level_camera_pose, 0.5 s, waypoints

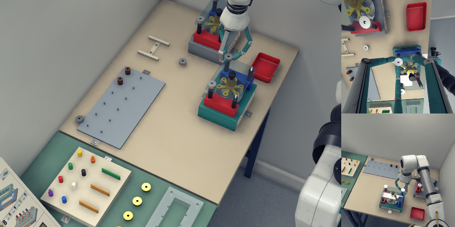R 227 1293 1210, 0 100 0, 46 0 -89, 20, tips 0 -16 199, 15 8 198, -14 8 199. Base. Camera 1439, 3 80 60, 100 -4 0
R557823553500600500546500411020t500500500i500500500m500500500 B500500500

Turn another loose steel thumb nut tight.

R557823553500600500424500435005t500517494i478489491m522487491
